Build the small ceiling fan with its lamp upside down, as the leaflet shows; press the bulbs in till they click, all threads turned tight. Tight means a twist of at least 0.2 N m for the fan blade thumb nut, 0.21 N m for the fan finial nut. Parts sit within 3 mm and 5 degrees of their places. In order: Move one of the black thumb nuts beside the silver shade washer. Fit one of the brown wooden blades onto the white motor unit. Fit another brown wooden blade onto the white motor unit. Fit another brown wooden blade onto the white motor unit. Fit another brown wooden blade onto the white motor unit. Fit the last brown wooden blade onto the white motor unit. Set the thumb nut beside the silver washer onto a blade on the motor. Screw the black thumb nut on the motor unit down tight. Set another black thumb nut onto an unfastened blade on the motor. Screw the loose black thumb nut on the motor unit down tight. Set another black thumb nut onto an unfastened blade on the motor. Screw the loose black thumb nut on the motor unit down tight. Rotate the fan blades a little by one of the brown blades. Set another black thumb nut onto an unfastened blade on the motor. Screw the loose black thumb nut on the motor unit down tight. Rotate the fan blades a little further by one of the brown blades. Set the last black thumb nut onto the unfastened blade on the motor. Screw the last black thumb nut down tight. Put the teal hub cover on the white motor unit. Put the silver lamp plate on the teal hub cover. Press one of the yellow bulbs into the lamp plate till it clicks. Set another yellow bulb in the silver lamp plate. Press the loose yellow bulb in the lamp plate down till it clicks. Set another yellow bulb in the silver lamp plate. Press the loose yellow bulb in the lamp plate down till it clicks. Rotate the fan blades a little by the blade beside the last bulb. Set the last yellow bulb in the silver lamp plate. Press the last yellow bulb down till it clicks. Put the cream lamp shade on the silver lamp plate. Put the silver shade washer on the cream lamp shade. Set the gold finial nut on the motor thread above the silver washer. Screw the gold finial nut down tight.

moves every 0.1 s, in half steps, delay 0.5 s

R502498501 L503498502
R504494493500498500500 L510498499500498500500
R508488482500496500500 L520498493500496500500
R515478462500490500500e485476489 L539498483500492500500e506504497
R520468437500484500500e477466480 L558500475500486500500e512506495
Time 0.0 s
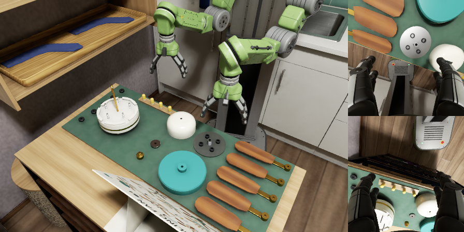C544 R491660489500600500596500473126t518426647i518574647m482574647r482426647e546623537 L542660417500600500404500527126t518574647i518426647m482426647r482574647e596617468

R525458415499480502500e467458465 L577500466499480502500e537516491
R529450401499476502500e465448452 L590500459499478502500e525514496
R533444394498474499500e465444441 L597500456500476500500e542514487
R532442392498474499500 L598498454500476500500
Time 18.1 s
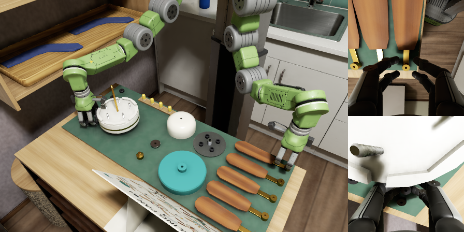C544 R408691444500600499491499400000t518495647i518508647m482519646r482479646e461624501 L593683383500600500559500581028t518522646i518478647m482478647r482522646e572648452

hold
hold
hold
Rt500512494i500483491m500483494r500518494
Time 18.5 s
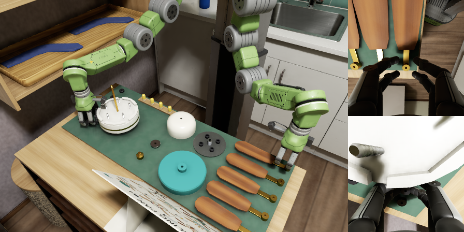C544 R408691444500600500491500400000t518497646i518507646m482516645r482481646e461624501 L593683383500600500559500581028t518522646i518478647m482478647r482522646e572648452

Rt500504498i500493497m500493498r500507498
Rt500501499i500498499m500497500r500503500
Rt500501499m500497499r500503499
Rt500501499
hold
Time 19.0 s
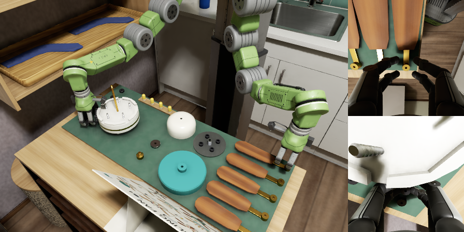C544 R408691444500600500491500400000t518497646i518507646m482516645r482481646e461624501 L593683383500600500559500581028t518522646i518478647m482478647r482522646e572648452

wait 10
Rt500503499
hold
hold
hold
hold
hold
hold
hold
Rt500502499
hold
hold
R501492503
R501482503
R501464503
R500446504
R501428503
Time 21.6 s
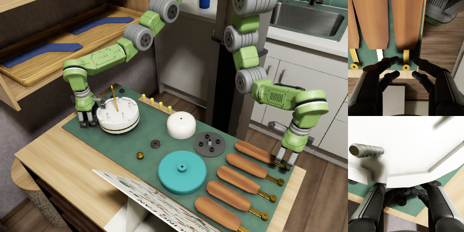C544 R408691444500600500491500400000t518495646i518508646m482517646r482480646e461624501 L593683383500600500559500581028t518522646i518478647m482478647r482522646e572648452

R502416501501498498500
R509416492501488498500
R518422476500476500500
R532438456500458500500
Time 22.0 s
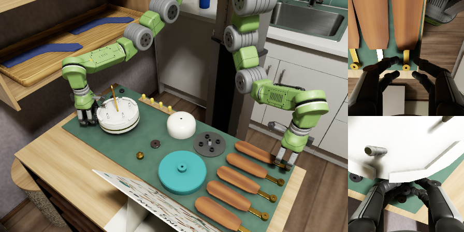C544 R408687444500600499491499400000t518495646i518508646m482517646r482480646e461624501 L593683383500600500559500581028t518522646i518478647m482478647r482522646e572648452

R547454442500438500500
R561470434500422500500
R572482431500410500500
R580492440500404500500
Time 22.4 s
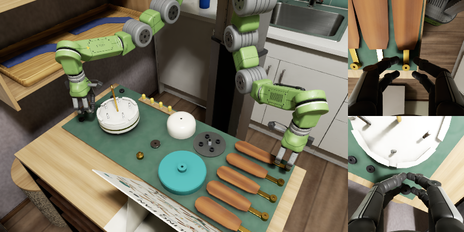C544 R408673444500600499492499400000t518495646i518508646m482517646r482480646e460619500 L593683383500600500559500581028t518522646i518478647m482478647r482522646e572648452

R585498456500402500500
R589506473498402499500
R590512487498402499500
R594522505500402500500
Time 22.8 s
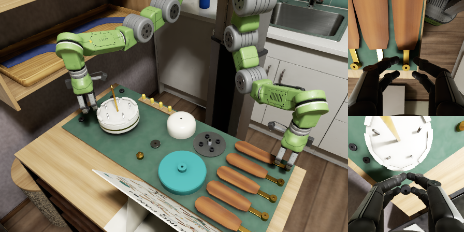C544 R418661431500600500536499407000t518495646i518508646m482517646r482480646e464611492 L593683383500600500559500581028t518522646i518478647m482478647r482522646e572648452

R597530519500404500500
R598536531498408499500
R593542539498414499500
R577552539500430500500
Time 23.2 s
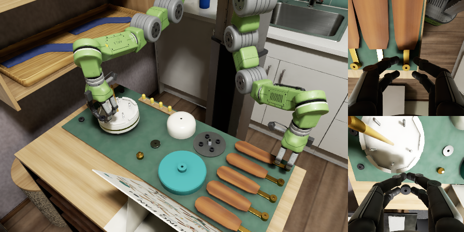C544 R434660421500600500585500447000t518495646i518508646m482517646r482480646e473609487 L593683383500600500559500581028t518522646i518478647m482478647r482522646e572648452

R558562536500446500500
R537568524501466498500
R520568514501482498500
R506558506
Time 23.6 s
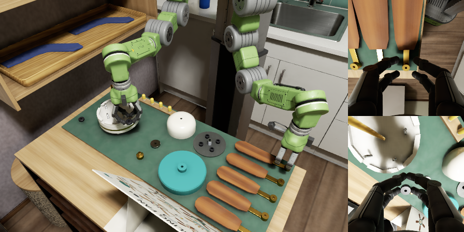C544 R457667423500600499597500524000t518495646i518508646m482517646r482480646e485617494 L593683383500600500559500581028t518522646i518478647m482478647r482522646e572648452

R501546503
R501528503
R501514503
hold
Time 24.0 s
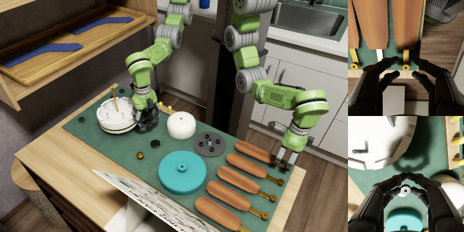C544 R470679429500600499579500561000t518495646i518508646m482517646r482480646e493627503 L593683383500600500559500581028t518522646i518478647m482478647r482522646e572648452

hold
hold
hold
Rt500499499i500500499m500498499r500503499
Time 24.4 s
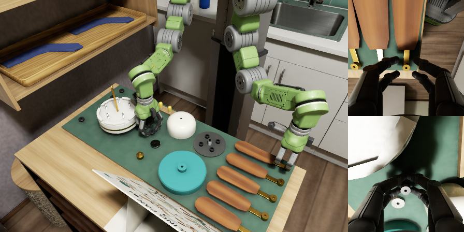C544 R471689430501600500577499564000t518495646i518508646m482517646r482480646e493632504 L592683383500600500559500581028t518522646i518478647m482478647r482522646e572648452

Rt500489500i500508500m500502500r500499500
Rt500482500i500515500m500505500r500497500
Rt500483501i500515501m500506501r500496501
hold
Rm500502500
Rt500499500i500501500
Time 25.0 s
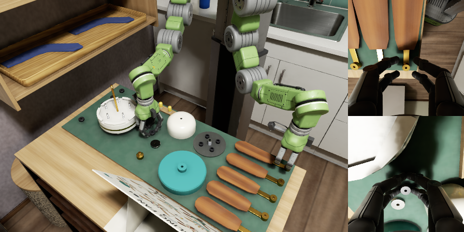C544 R471691430501600500577500563000t518495646i518508646m482517646r482480646e493632504 L593683383500600500559500581028t518522646i518478647m482478647r482522646e572648452

Rt500501500
Rt500501500
hold
hold
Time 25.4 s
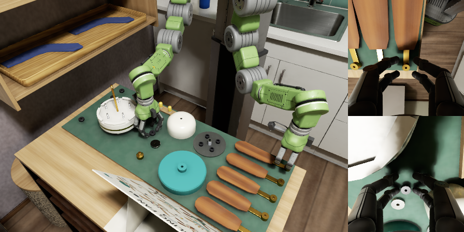C544 R471690430501600500577500563030t518477646i518523647m482523647r482477647e493632504 L593683383500600500559500581028t518522646i518478647m482478647r482522646e572648452

L501504503
L500512504
L499522506e499510506
L500530504e496506511
L501530503e497506510
L501524503e496506507
L500516504e497506505
L499508502
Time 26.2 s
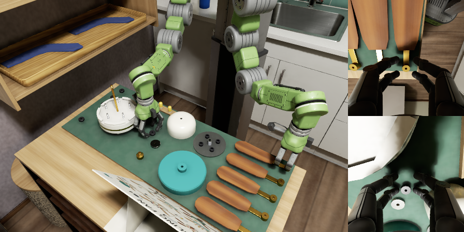C544 R471690430501600500577500563031t518477647i518524647m482523646r482476647e493632504 L593684383500600500559500581028t518522646i518478647m482478647r482522646e572649452

L501506503501500498500
R501500503
hold
Lr500499500
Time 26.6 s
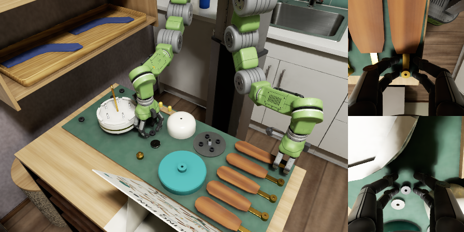C544 R471691430501600500577500563031t518477647i518524647m482523646r482476647e493632504 L592691384500600500558500581028t518522646i518478647m482478647r482522646e571651454

L500504504
L500498504m500498500
L501494503i500498500
L501492503i500499500m500499500
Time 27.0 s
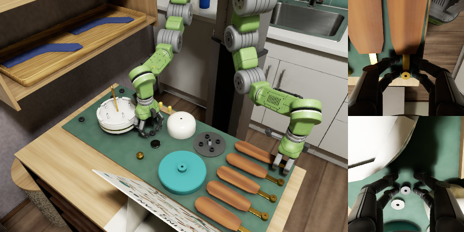C544 R471691430501600500577500563031t518477647i518524647m482523646r482476647e493632504 L592691383501600500558500581027t518522646i518479646m482479646r482522646e571651454

hold
Lm500501500
Lt500498500i500502500m500502500r500498500
Lt500495500i500504500m500505500r500496500
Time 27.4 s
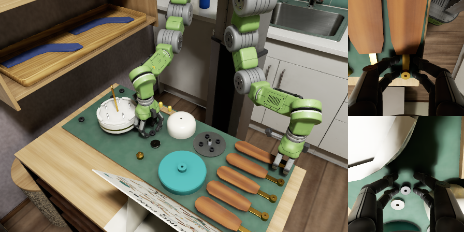C544 R471691430501600500577500563031t518477647i518524647m482523646r482476647e493632504 L592691384500600500558500581028t518522646i518478646m482478646r482522646e571651454

Li500504500r500496500
Lt500496500i500504500m500505500r500496500
Lt500496500i500504500m500505500r500496500
Lt500496500i500504500m500500501r500501500
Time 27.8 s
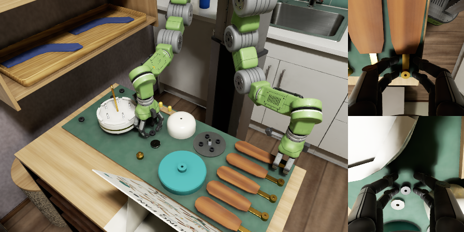C544 R471691430501600500577500563031t518477647i518524647m482523646r482476647e493632504 L592690384501600500559499581029t518522646i518477646m482478646r482522646e571650454

Lt500496500i500504500m500499500r500501500
Lt500496500i500504500
Lt500496500i500504500
Lt500496500i500505500r500499500
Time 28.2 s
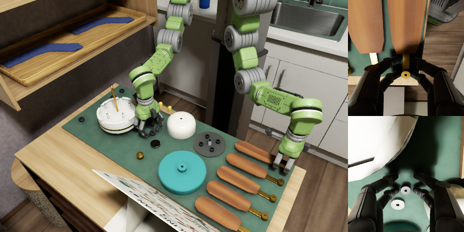C544 R471691430501600500577500563031t518477647i518524647m482523646r482476647e493632504 L593690384501600500559499581019t518517646i518482646m482482647r482518647e571650454

Lt500501500i500505500
Lt500499500i500501500m500502500
Lt500494498i500508497m500511497r500490497
Lt500492497i500511495m500513496r500487496
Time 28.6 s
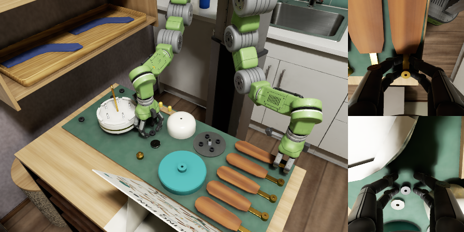C544 R471691430501600500577500563031t518477647i518524647m482523646r482476647e493632504 L592690384501600500559499581009t518512646i518487646m482481647r482519647e571650454

Lt500492497i500512495m500513495r500486495
Lt500493497i500512495m500514495r500486495
Lt500492496i500513494m500515494r500485494
Lt500491496i500515493m500516494r500483494
Lt500490495i500516492m500517493r500482493
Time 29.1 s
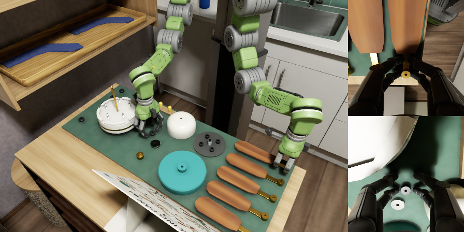C544 R471691430501600500577500563031t518477647i518524647m482523646r482476647e493632504 L592690384501600500558499581003t518509646i518490646m482483647r482518647e571650454

R501496503 Lt500489495i500517491m500518492r500481492
R501490503 L501494503t500488494i500519490m500520491r500480491
R501480503 L501486503i500520490m500521491r500479491
R501460503 L501474503
R501442503 L496464502497502501500
R501424503 L487458499500510500500
R499414506 L473454494500520500500
R494414515 L452456487500538500500
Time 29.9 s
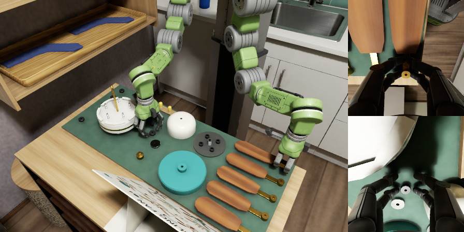C544 R471690430501600500577500563031t518477647i518524647m482523646r482476647e493632504 L592690384500600500558499581001t518507646i518491646m482484646r482517646e571650454

R486426529 L430460478500554500500
R471442550 L408464471502570501500
R459460568 L394466467502580501500
R447476585 L389466469502586501500
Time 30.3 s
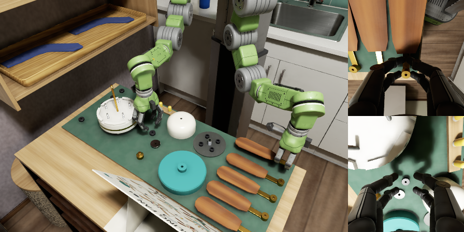C544 R471678430501600499577500563031t518477647i518524647m482523646r482476647e493627503 L591683383501600500561500579000t518507646i518491646m482484646r482516646e571647453

R437486593502500501500 L387464472499588502500
R429492595 L385464476499590502500
R424492592 L386464481501594503500
R420492588e481498537 L384462485501596503500
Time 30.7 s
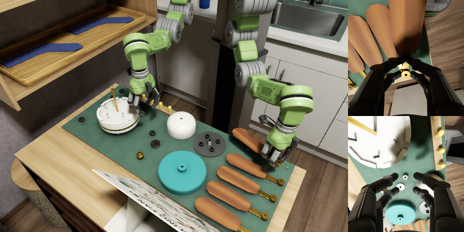C544 R468662435501600499577500563031t518477647i518524647m482523646r482476647e492620506 L577675378501600500586499551000t518507646i518491646m482484646r482516646e568639450

R416492583 L386462490499598502500
R410492577 L385464496500598500500
R405490573 L388468503500600500500
R402488566 L389468508499600502500
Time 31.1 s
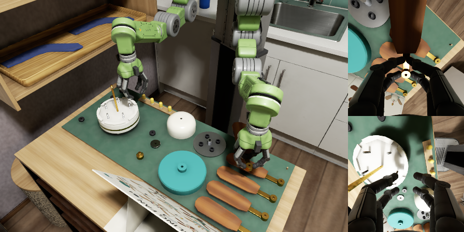C544 R455658454500600499577501563031t518477647i518524647m482523646r482476647e490619519 L552668372502600500599498487000t518507646i518491646m482484646r482516646e562631443

R403490560 L393470515501600503500
R411490551 L393472522500600500500
R423492541501500503500 L395474527500600500500
R445494528 L400474535499602502500
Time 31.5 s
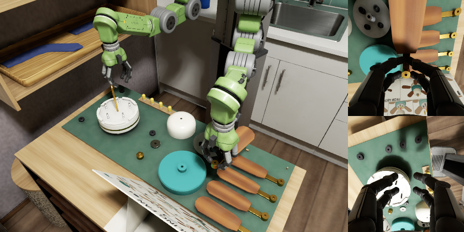C544 R437657471501600499577500563031t518477647i518524647m482523646r482476647e485618526 L527661369502600501565499424000t518507646i518491646m482484646r482516646e553622437

R465496517 L404474539501602503500
R485496510 L407474546501600503500
L408474551499600502500t500487493i500520489m500520491
L409476558500602500500e449480512
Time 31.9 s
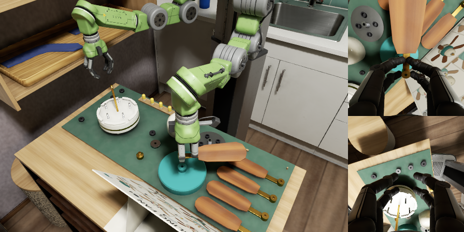C544 R416654483501600499577500563031t518477647i518524647m482523646r482476647e475614527 L504655371502600500496500400000t518507646i518491646m482484646r482516646e542613434

L410478564500600500500e446486513
L414482570499600502500e452488519
L416482579501602503500e454490524
L419486585502602501500e453492526
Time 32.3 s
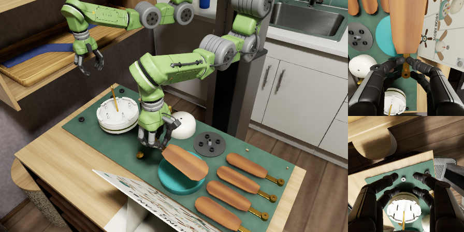C544 R407654488500600500577500563031t518477647i518524647m482523646r482476647e470612527 L482650379501600499428501431000t518507646i518491646m482484646r482516646e532606435

L423486587499600502500e452490528
L425488591499598502500e456490532
L429488595502596501500e455488534
R502498501 L433488600502594501500e459490536
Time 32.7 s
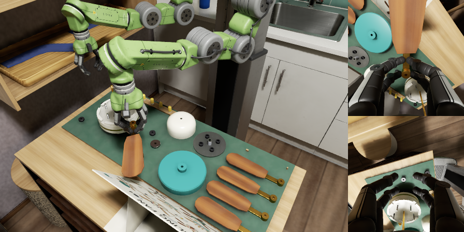C544 R407654488500600500577500563031t518477647i518524647m482523646r482476647e470613527 L462645393501600499400501499000t518507646i518491646m482484646r482516646e522601438

L439490603501592503500e461488540
L444492602501586503500e461486540
L446496598502582501500e461490540
L455512583502570501500
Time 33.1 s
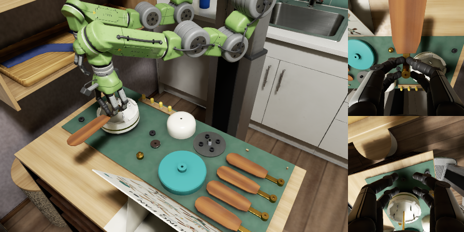C544 R407654488500600500577500563031t518477647i518524647m482523646r482476647e470613527 L444643411500600499426501568000t518507646i518491646m482484646r482516646e512599445

L467532562501554503500
L481558537501534503500
L494576519501516503500
L500578507502506501500
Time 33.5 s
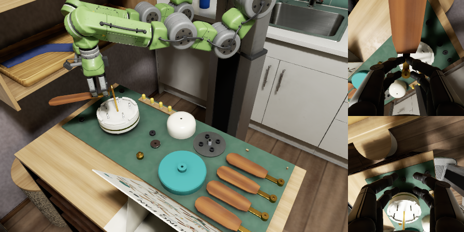C544 R407654488500600500577500563031t518477647i518524647m482523646r482476647e470613527 L431641431499600499478500598000t518507646i518491646m482484646r482516646e503596454

L503568499
L504548498
L505530499
L504512500
